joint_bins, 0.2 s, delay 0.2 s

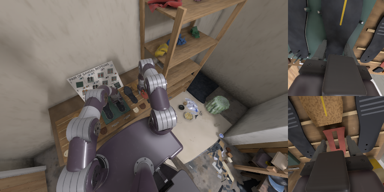R joints 20 66 24 69 1 22 -22, 468 -331 39, 0 0 -100, 1 -100 0, 67. L joints -32 72 18 56 -1 33 33, 474 -60 49, 1 0 -100, 1 -100 0, 59. Torso joints 844. Base. Camera -5 -23 905, 41 -29 -86, -56 -83 1

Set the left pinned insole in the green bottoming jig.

128 128 128 128 128 128 128 182 128 128 128 128 128 128 128 133 128 128 128 128
